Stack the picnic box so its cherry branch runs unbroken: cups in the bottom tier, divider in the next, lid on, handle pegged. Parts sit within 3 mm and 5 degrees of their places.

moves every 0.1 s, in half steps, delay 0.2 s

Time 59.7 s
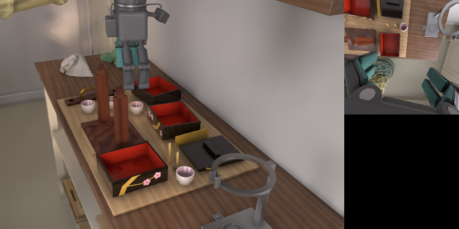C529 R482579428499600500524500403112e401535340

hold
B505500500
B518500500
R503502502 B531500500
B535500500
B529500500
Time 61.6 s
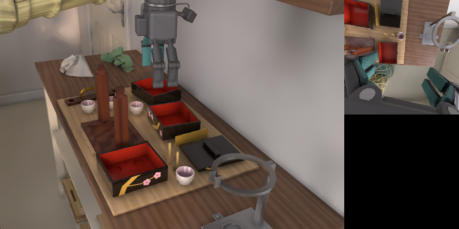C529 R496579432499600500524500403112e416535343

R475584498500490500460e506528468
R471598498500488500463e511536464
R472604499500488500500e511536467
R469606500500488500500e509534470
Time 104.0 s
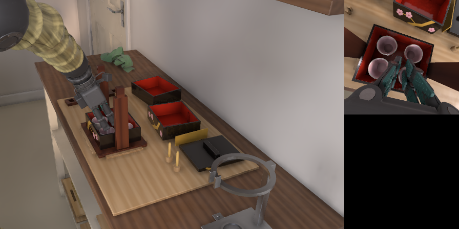C529 R455645495535592517546499411014e433533380

R531458515497536508500e491484530
R541472521497550512514e497486553
R549484524496558514500e504492564
R551492525499560513500e509498567
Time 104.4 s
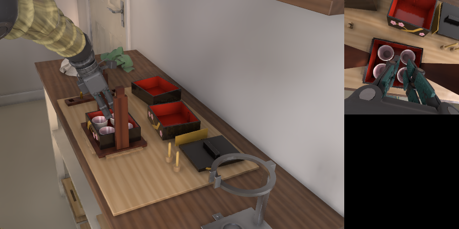C529 R458636497534593510532499405022e431530382

R552498526500562514500e513504565
R551500528503562514500e515510559
R548504528504562512500e517514556
R546508529506562513500e517516551
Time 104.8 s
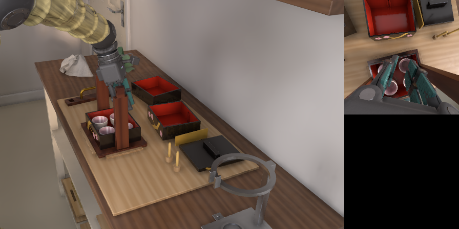C529 R469633502525597495488499401028e433530396

R542510534509562513500e518518550
R539514536510562511500e519520545
R536516540511562509500e515520543
R534516540512560507500e514520537
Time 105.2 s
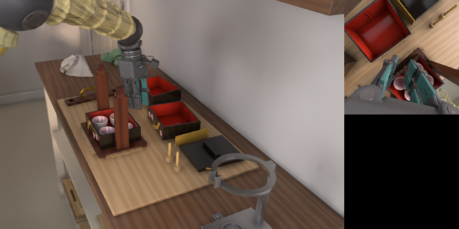C529 R481635510509599491439499421028e438535410

R530516535511554505500e511516531
R525514528510544504500
R514510519508528503500
R508504510504516500500
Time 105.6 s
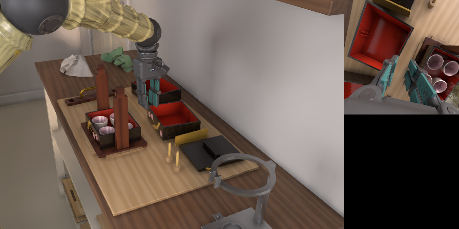C529 R488639517501600497411499454028e441538418

R502500504
hold
hold
R500500500
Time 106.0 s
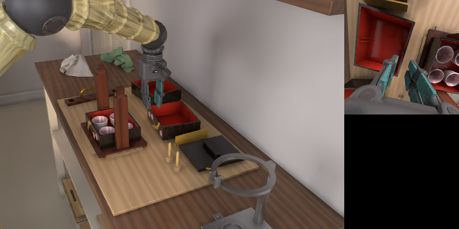C529 R490640519500600499407500464028e441539419

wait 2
R500520500502500501500
R500540500
R502550501e516518505
R499548502e516520505
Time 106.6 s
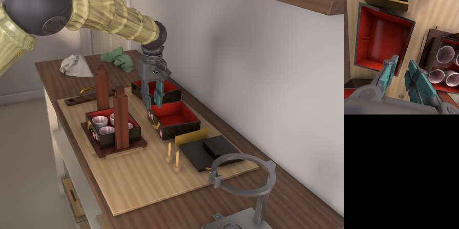C529 R490643519500600500407500464028e442540419

R498542499e513516506
R500532500e508510505
R500516500
hold
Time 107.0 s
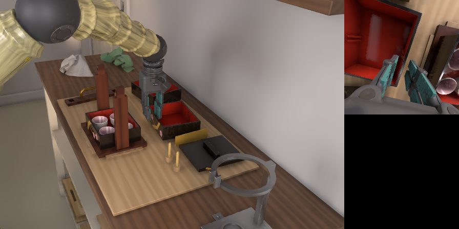C529 R490652519499600500407499464028e444543420

hold
R500500500500500500472
hold
hold
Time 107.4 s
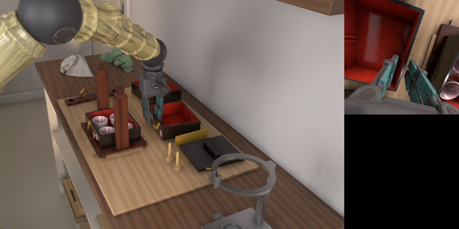C529 R490654519500600500407500464028e445544421

hold
R499496502
R499482502
R498462499
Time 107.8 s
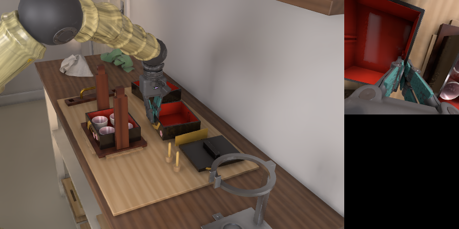C529 R490654519499600500407499464004e445544421

R489436495e480474480
R477416492e472464473
R464402489501496498500e463454469
R455396488e456450465
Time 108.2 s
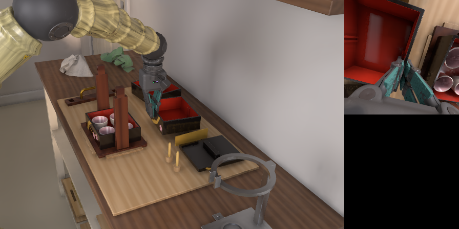C529 R488644519499600500407499464004e441538417

R448398486498496499500e456452465
R444402484498494499500e454454464
R442404482500494500500e453456463
R439404480500494500500e451460462
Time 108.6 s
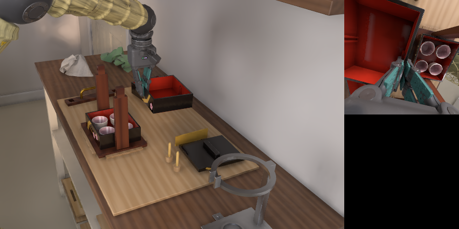C529 R478622516501600500408501461004e431528409

R436408478e452462460
R428416476500496500500e451464457
R419436467500496500500e449466453
R411460460e448470448
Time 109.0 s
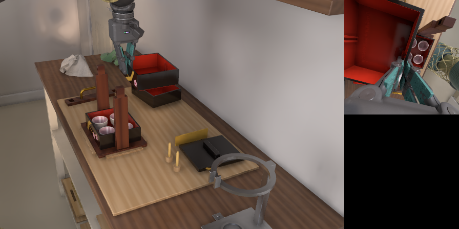C529 R467604512501600501409501458004e423521403

R411486458e454476449
R421506460e464482456
R444512472e477490469
R467510484
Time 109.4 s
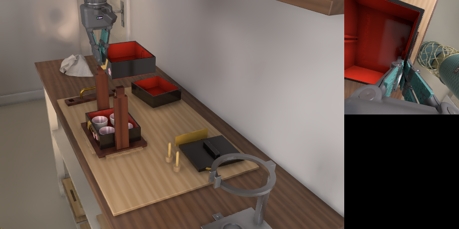C529 R448595505502600501410502456004e412514391

R485506493
R494504498
hold
R500500500
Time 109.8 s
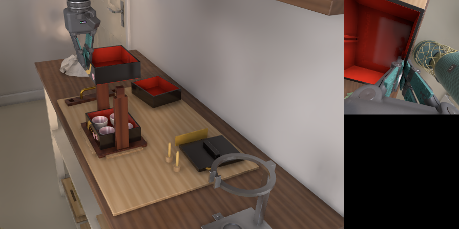C529 R440597500501600501410501456004e408513387

hold
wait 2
R499520502498498499500
R499544502e512506510
R499570502e521510511
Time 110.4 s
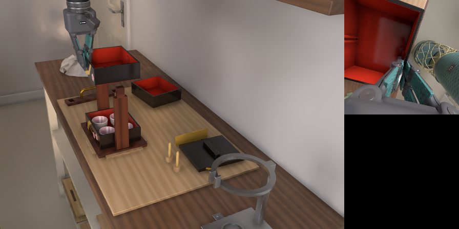C529 R440597500501600501410501456004e408513387

R500584500e524510515
R500590500e523512519
R500590500e523512524
R500588500e523512527
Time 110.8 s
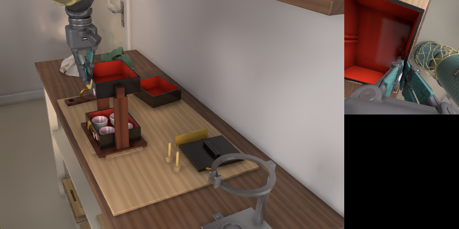C529 R440611500501600500411501455004e412515390

R500582500e522512528
R500562500e517510522
R500538500501500498500
R500518500
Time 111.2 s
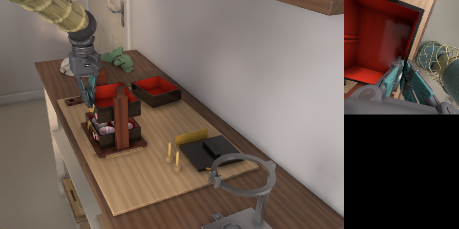C529 R440631500501600500411501455004e418518396

hold
R499500502
hold
hold
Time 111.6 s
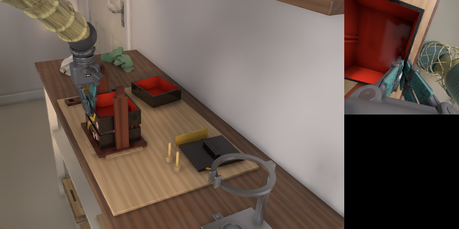C529 R440636500501600500411501455004e419519398

R500498500
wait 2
R498504499
R498510499
R498512499
R500510500
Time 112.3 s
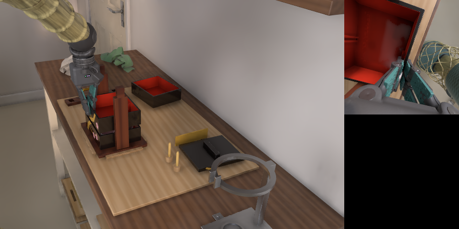C529 R440638500501600500411501455004e419519398

R500506500
R500502500
hold
R498500499
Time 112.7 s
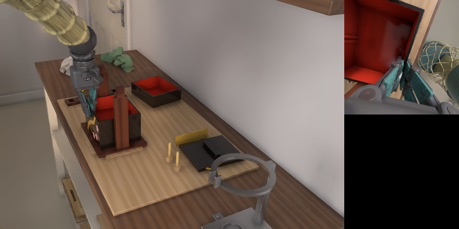C529 R440639500501600500411501455004e420519399

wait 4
R500500500500500500516
hold
hold
R499500502
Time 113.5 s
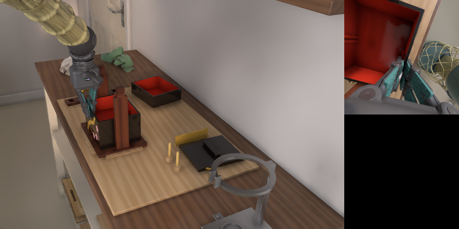C529 R439639500501600501411501455007e420519399

R499496502
R500482500e498500489
R500464500e493498481
R503450499500498500500e490494479
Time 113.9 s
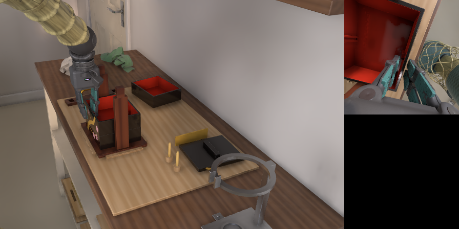C529 R439639500501600501411501455022e419519398

R507444500500494500503e491494477
R528450501500484500500e511508476
R557460500500472500500e532526475
R585478500499456502500e557546477
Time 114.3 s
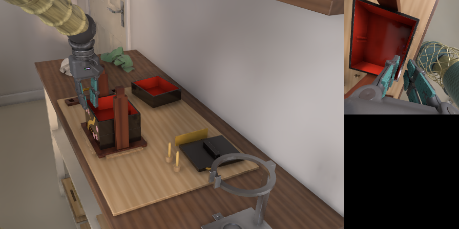C529 R441628500501600501412502452025e419518393

R607492499499442502505e573562482
R617502498500436500500e577570487
R620508498498434499500e574572492
R619514495498434499500e569572496
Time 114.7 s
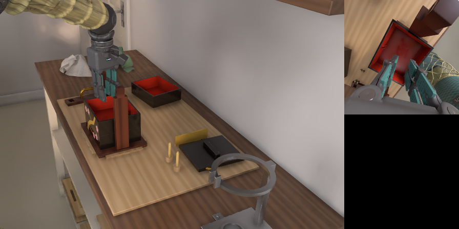C529 R460623500500600501435501424030e433531388

R619520492498434499500e563572497
R616532488499434497500e559572500
R613540486501432498500e556572502
R608550486501432498500e550572503
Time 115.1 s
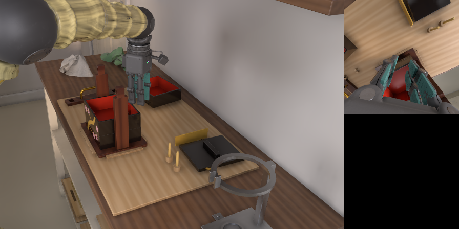C529 R483626498499600500473500404030e444543388

R602556484499436497500e546572506
R588550487499444497500e538562507
R571540488499454497500e530550509
R546528494499470497500
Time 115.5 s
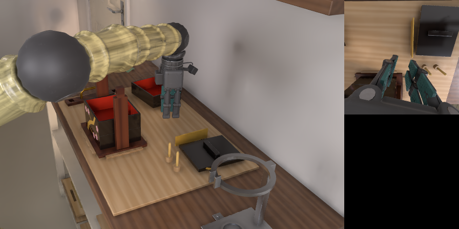C529 R507636495499600500523500403030e455559388

R525516497499482497500
R512506500
R503502502501496498500
hold
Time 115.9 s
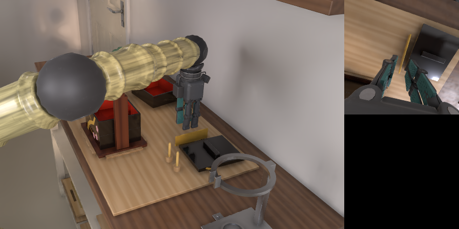C529 R519643493499600499547500412030e460567390

hold
R500498500
hold
hold
hold
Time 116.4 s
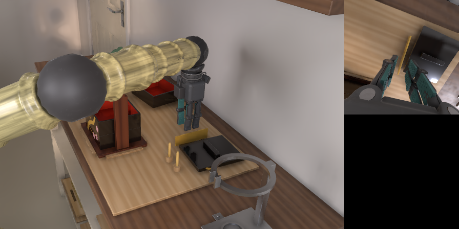C529 R519643493500600500548500412030e460567390

R498514499500502500500
R498532499
R500540500
R500538500e509518501
R500532500e509518501
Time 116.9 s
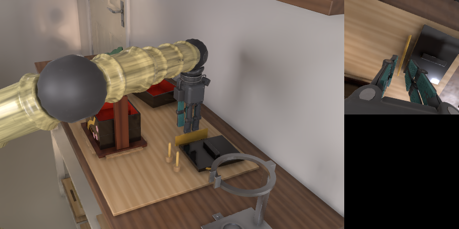C529 R519648492500600500547500412030e461569390

R500526500500500500470e506512502
R499514502e503506502
R499504502e502504501
hold
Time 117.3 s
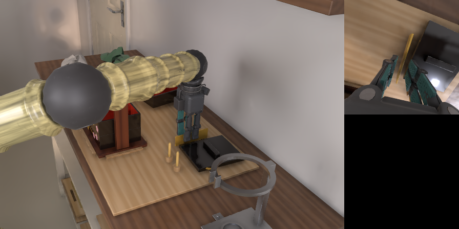C529 R519654492499600500547500412024e462571390

hold
hold
R500496500
R498482499
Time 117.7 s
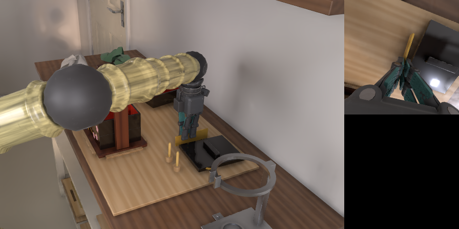C529 R519654493500600500547500412003e462572390

R497464501
R486442503e489474498
R472428506e484466495
R450420508e477456492
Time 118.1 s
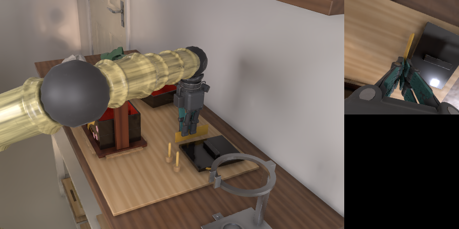C529 R519649493500600500547500412003e461570390

R429418514499502502500e470452491
R414422516e469450490
R408430515e468452487
R400442512e469454485
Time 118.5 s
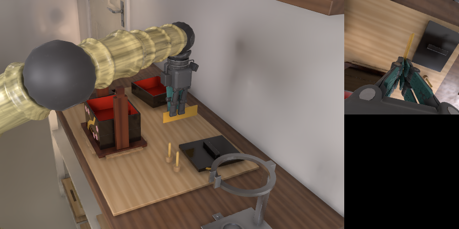C529 R507632495500600500546500411003e456561388

R395454509500502500500e470458483
R390468506e469462482
R385480505e470466483
R384490504e474470486
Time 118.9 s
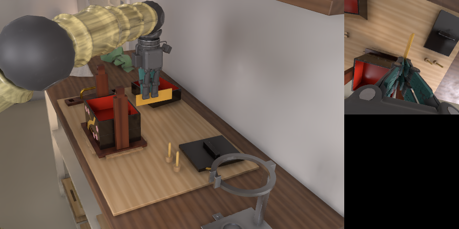C529 R485620497501600500545499411003e449550384

R389500503e478474491
R406516502e484482495
R431530501501502503500e493492500
R461532501e501502503
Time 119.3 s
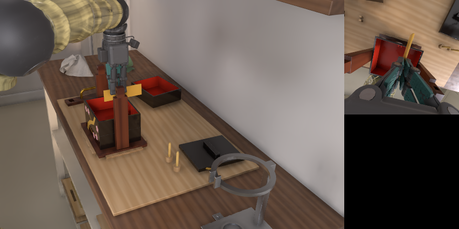C529 R461619498501600500545499411003e443543381

R485528502e507506504
R497518501e506506502
hold
hold
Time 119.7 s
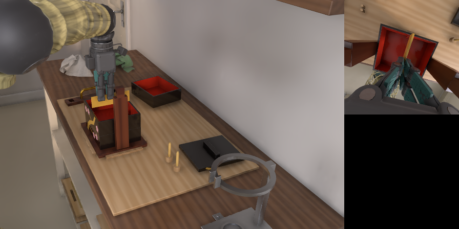C529 R454625498500600500544500410003e443543381

hold
R499500502
hold
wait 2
R500502500
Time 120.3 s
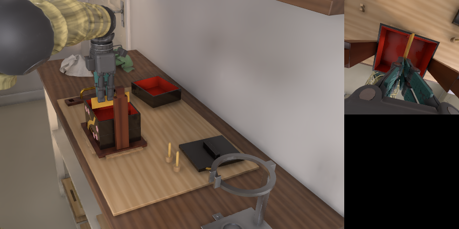C529 R454625498500600500544500410003e443543381

R500506500500498500500
R500510500
R500510500
R500510500
R500508500
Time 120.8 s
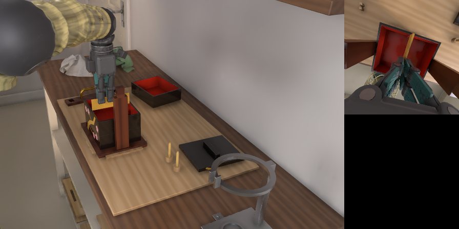C529 R454627498500600500545500411003e443543382

R500506500
R500504500
R499504502
R499504502
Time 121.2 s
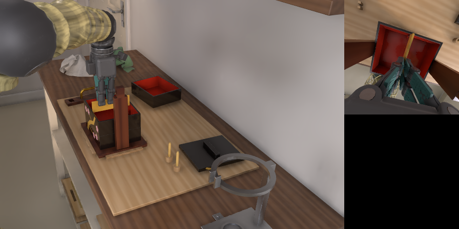C529 R454629498500600500545500411003e443543382

R500504500
R500506500
R500508500
R499510502
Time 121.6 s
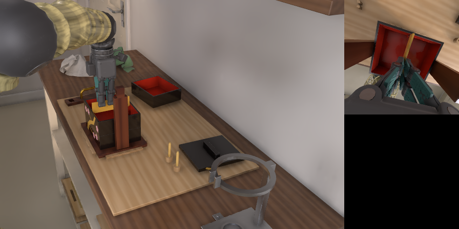C529 R454629498500600500545500411003e443544382

R499510502e506508502
R500510500
R500510500
R500510500
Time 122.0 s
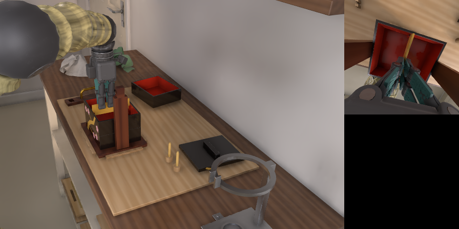C529 R454632498500600500545500411003e444544382

R500510500
R500510500
R500510500
R499510502
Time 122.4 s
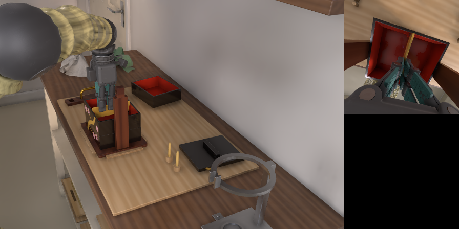C529 R454634498500600500545500411003e445545383

R499510502
R500510500
R498510499
R498508499
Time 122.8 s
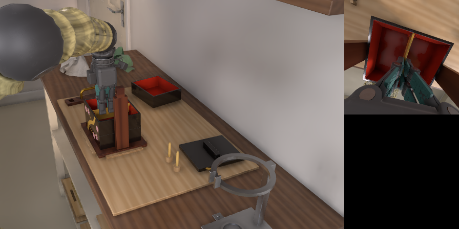C529 R454636498500600500545500411003e445546383

R500506500
R502504501e506506502
Re506506502
R500502500
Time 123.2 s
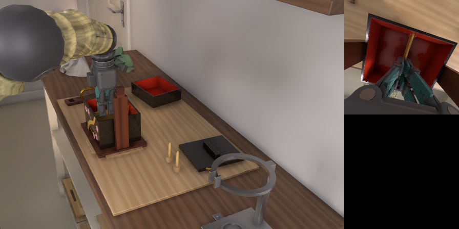C529 R454638498500600500545500411003e446546383

hold
R500500500
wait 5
R499500502500500500510
hold
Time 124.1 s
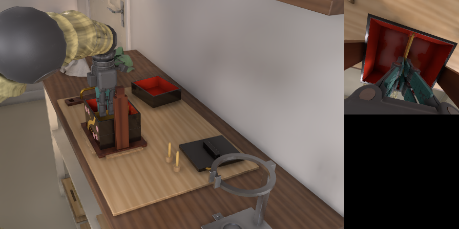C529 R454638498500600500545500411003e446547383

hold
hold
R500498500
R500488500
R500472500
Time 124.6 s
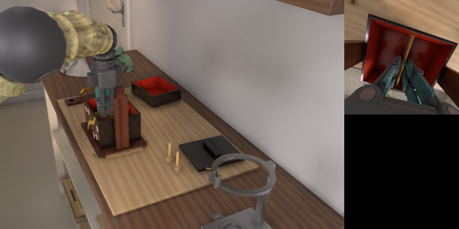C529 R454638498500600500545500411016e446547383

R501456503500502500500
R503446507500504500504e488484497
R516448520500514500500e490484512
R531456536500528500507e492482535
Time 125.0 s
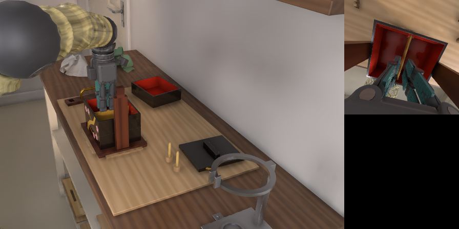C529 R454631499500600500544500410016e444544383

R543472563500542500500e495480568
R547486587500552500504e497482595
R541504599498558499500e496488611
R530518606498558499500e494492617
